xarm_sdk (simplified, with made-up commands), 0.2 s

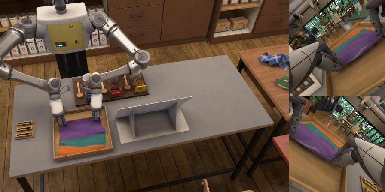R 655 -101 864, 21 0 -98, 98 1 21, 0, tips 17 43 136, 26 54 136, 7 55 136, -11 47 60. L 664 89 863, 21 -3 -98, -97 13 -21, 0, tips 17 -41 135, 27 -53 135, 8 -53 136, -11 -47 60. Base. Camera 1749 44 2231, -64 20 -74, 26 96 3
right.set_servo_cartesian([655.2, -101.1, 863.7, 168.1, 0.0, 90.4])
right.set_gripper_position(0)
right.move_thumb(17.1, 43.0, 136.1)
right.move_index(26.1, 54.4, 135.8)
right.move_middle(6.7, 54.6, 136.2)
right.move_ring(-10.7, 46.8, 60.2)
left.set_servo_cartesian([663.9, 89.2, 863.2, -168.0, 0.0, -97.7])
left.set_gripper_position(0)
left.move_thumb(16.9, -41.1, 135.2)
left.move_index(26.9, -52.8, 135.3)
left.move_middle(8.0, -53.0, 136.3)
left.move_ring(-10.9, -46.8, 60.3)
base.move(0.0, 0.0, 0.0)

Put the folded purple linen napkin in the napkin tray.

right.set_servo_cartesian([651.9, -101.5, 864.1, 168.1, 0.0, 90.3])
right.move_thumb(20.1, 63.8, 128.9)
right.move_index(24.0, 46.6, 132.9)
right.move_middle(6.0, 46.5, 132.0)
right.move_ring(-10.7, 46.1, 60.5)
left.set_servo_cartesian([663.3, 88.2, 863.2, -168.0, 0.0, -97.7])
left.set_gripper_position(4)
left.move_thumb(18.9, -60.2, 128.8)
left.move_index(23.6, -44.7, 132.5)
left.move_middle(6.0, -43.6, 131.3)
left.move_ring(-10.9, -46.1, 60.6)
base.move(0.0, -0.1, 0.0)
